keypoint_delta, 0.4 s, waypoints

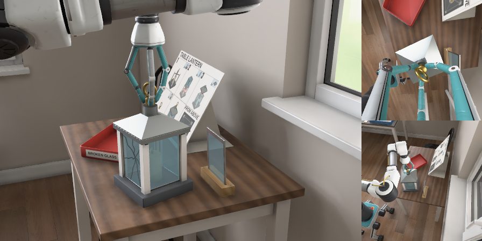R -84 344 1097, 0 100 0, 95 0 -31, 21, tips 0 -16 198, 14 8 199, -16 8 199. Base. Camera 605, 0 35 94, 100 1 0

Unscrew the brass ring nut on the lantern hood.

R500500501516499476483499523t500510497i486491495m518493494 B500500500
